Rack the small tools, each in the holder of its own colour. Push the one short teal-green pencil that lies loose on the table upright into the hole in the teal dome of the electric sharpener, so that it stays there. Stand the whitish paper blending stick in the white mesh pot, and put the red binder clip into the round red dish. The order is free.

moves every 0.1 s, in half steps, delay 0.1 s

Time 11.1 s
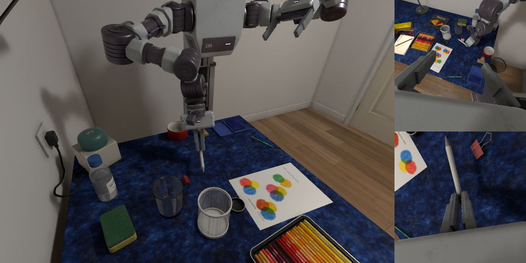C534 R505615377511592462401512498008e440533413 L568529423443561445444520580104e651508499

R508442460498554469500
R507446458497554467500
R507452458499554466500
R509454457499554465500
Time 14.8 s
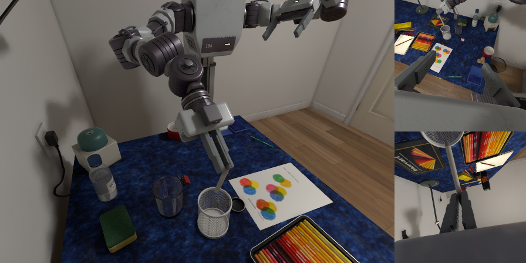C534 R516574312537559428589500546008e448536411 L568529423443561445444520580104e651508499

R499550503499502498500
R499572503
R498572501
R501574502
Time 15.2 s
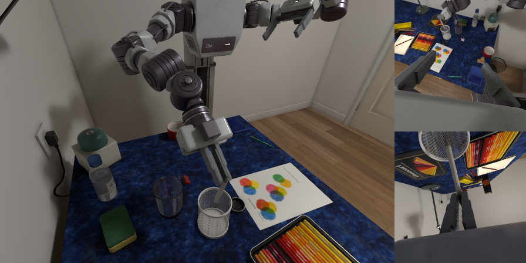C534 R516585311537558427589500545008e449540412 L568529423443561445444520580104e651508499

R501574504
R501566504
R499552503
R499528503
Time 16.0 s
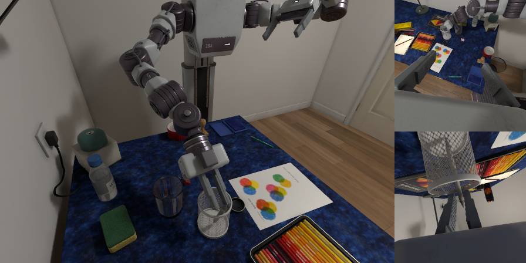C534 R516602311537558427589500545020e452550414 L568529423443561445444520580104e651508499

hold
hold
R494474515e487484498
R489454525499500503500
R482444534499498509500
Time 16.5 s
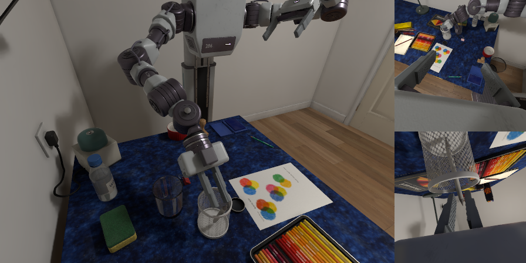C534 R515599313536558427589500545020e451549414 L569529422443561445444520580104e651508499

R482454540502492518500
R477472546503486535500
R477492552506480549536
R476508554508476556500
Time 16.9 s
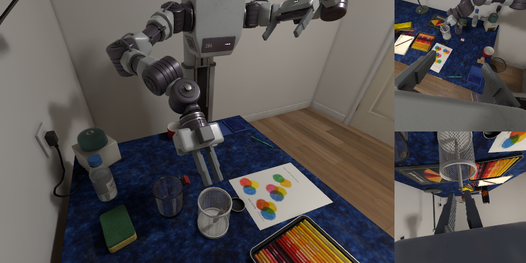C534 R511592321530565430585515551020e443542414 L568529423443561445444520580104e651508499

R475512552511472558500
R475516552513470557500
R477516550516468556500
R478518547518466555500
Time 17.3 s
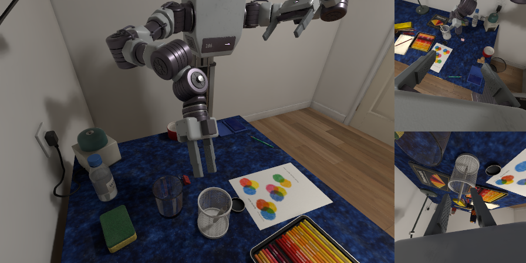C534 R506595331515578440562540567047e445536412 L568529423443561445444520580104e651508499

R479518545520466553500
R480522547523464551500e557466481
R480522549525462549500e559458482
R478520547528462546500e566454484
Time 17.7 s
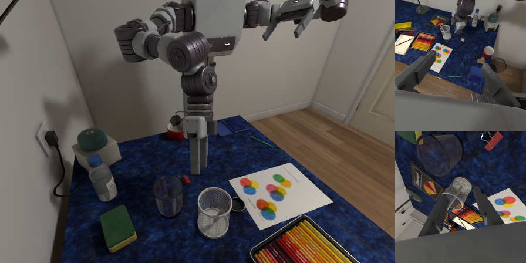C534 R502600340498588453527545585056e454530409 L569529423443561445444520580104e651508499

R476522548530462545500e567452486
R475524546531462542500e574456488
R475528546532462540500e576466494 Le499504498
R477528544535462535500e577478498
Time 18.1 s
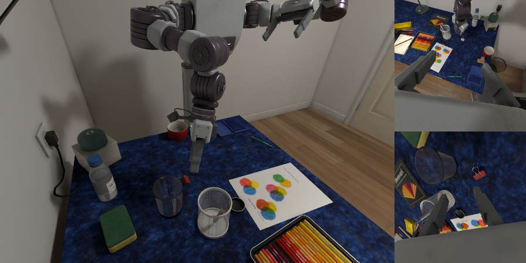C534 R497605349481593469490529595056e465521406 L569529423443561445444520580104e651508499

R476534542533464531500e578494499 Le499504498
R480532530529472524500e572504501
R485526520520480516500
R493516511511490509500
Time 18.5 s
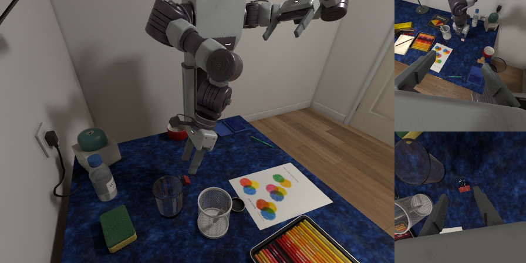C534 R493612356467593485464503593056e481518406 L569529423443561445444520580104e651508499

hold
hold
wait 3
R496500501
hold
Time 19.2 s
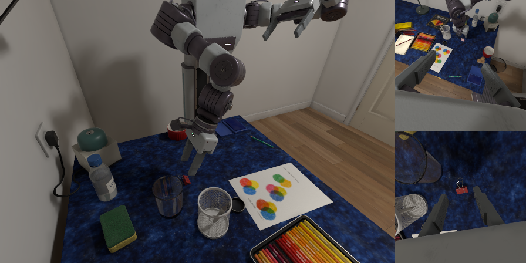C534 R493613356466593486462500593056e483519406 L569529423443561445444520580104e651508499

R497500503
hold
hold
hold
R494518502500504500488
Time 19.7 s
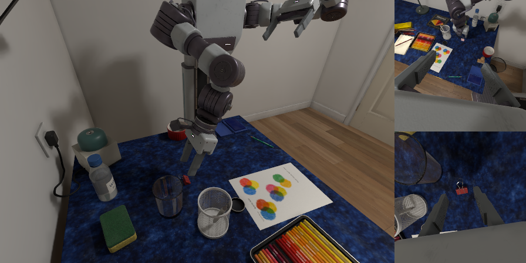C534 R492613356466593486462500593056e482519406 L569529423443561445444520580104e651508499

R490538501500508500500
R488552502500508500500
R490552501500506500500
R492548501
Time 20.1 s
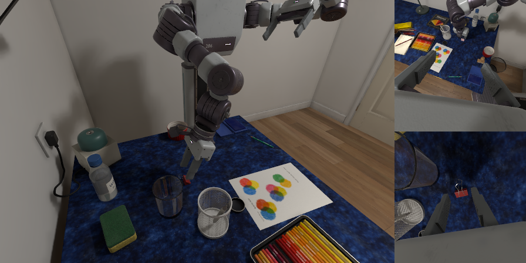C534 R491620356465593488466500594043e484524406 L569529423443561445444520580104e651508499

R492538501
R494522502
hold
hold
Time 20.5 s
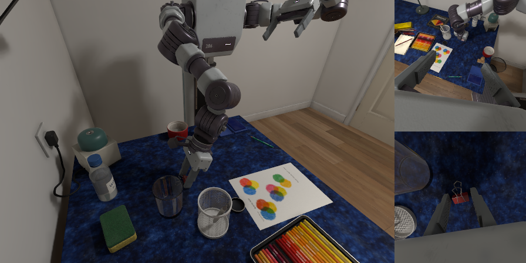C534 R490628356465593488468499595044e486531407 L569529423443561445444520580104e651508499

hold
R499496503500500500484
hold
hold
hold
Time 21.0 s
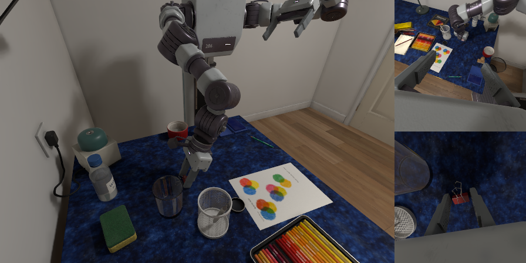C534 R490628356465593488467500595038e486531407 L569529423443561445444520580104e651508499

hold
hold
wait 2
R499480504
R499462511
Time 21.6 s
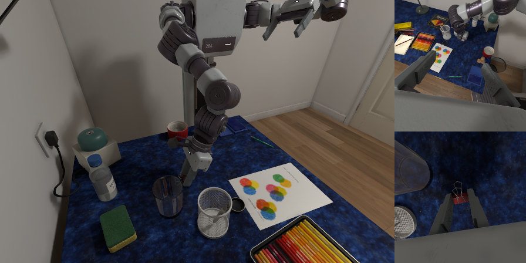C534 R490628356465593488467500595031e486531407 L569529423443561445444520580104e651508499

R494456532501496497500
R489464556503490497500
R485466583504484494500e415452497 Le499504496
R485464600506478494500e415440503
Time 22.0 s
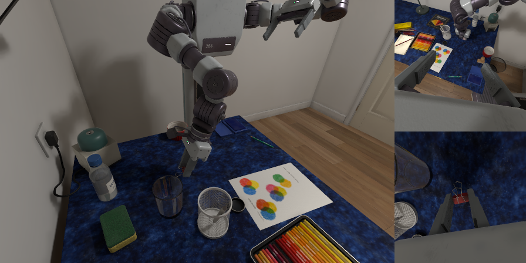C534 R489621361466593487464500593031e477523406 L569529423443561445444520580104e651508499

R481462614509476491500e415444509
R484464617509474491500e420458514
R484468617509472491500e423472517
R485470614509470491500e437462519
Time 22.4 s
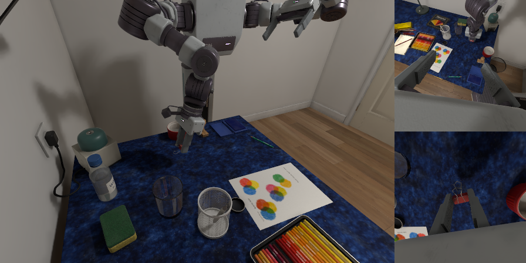C534 R486614382474596486449499586031e458512408 L569529423443561445444520580104e651508499

R482474618508470491500e447464520
R483476620508472491500e456476519
R483482615506476492500e463492515
R484490604506478494500e478500509
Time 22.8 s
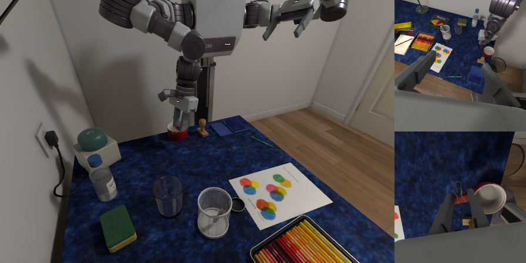C534 R483608405483598485432500574031e446506412 L569529423443561445444520580104e651508499

R489506580505484496500
R492516551503490497500
R496514527
hold
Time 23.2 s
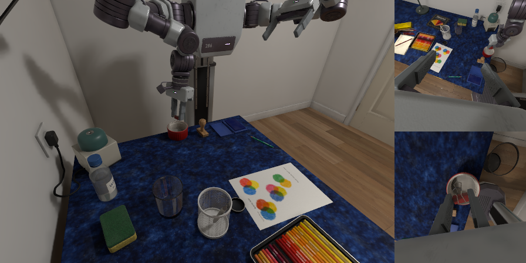C534 R481609421489598486424500565031e443507413 L569529423443561445444520580104e651508499

hold
hold
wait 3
R502498499
hold
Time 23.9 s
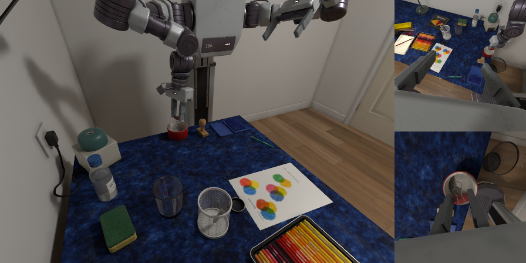C534 R480609422489599487424500565031e442508413 L569529423443561445444520580104e651508499

hold
hold
R499520503
R499542503
